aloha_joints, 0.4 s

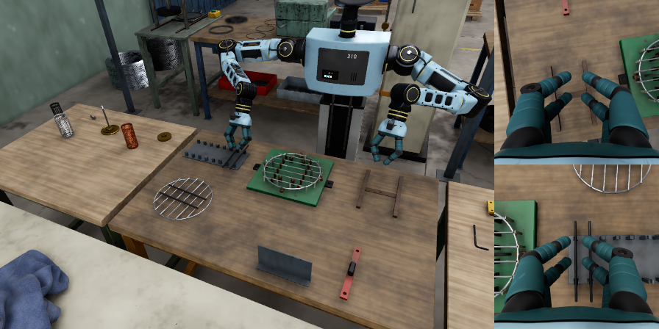R joints 26 87 -40 130 52 -60 145, 466 -334 90, 54 -3 -84, -6 -100 0, 15, tips 19 -16 131, 19 16 131, -19 16 131, -19 -16 131. L joints 49 62 -44 128 -121 84 -48, 491 213 165, 51 -12 -85, -22 -98 0, 14, tips 19 15 131, 19 -15 131, -19 -15 131, -19 15 131. Torso joints 709. Base. Camera 1482 167 871, -72 -32 -61, -37 93 -6
[0.850, 1.079, -0.763, 2.232, -2.117, 1.468, -0.837, 0.13, 0.019, 0.015, 0.131, 0.019, -0.015, 0.131, -0.019, -0.015, 0.131, -0.019, 0.015, 0.131, 0.456, 1.519, -0.695, 2.270, 0.912, -1.042, 2.529, 0.14, 0.019, -0.016, 0.131, 0.019, 0.016, 0.131, -0.019, 0.016, 0.131, -0.019, -0.016, 0.131, 0.709, 0.000, 0.000, 0.000]

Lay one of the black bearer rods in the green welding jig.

[0.850, 1.078, -0.763, 2.232, -2.117, 1.468, -0.837, 0.13, 0.019, 0.016, 0.131, 0.019, -0.015, 0.131, -0.019, -0.015, 0.131, -0.019, 0.015, 0.131, 0.418, 1.478, -0.730, 2.247, 0.824, -1.018, 2.547, 0.14, 0.019, -0.015, 0.131, 0.019, 0.016, 0.131, -0.019, 0.016, 0.131, -0.019, -0.016, 0.131, 0.709, 0.000, 0.000, 0.000]
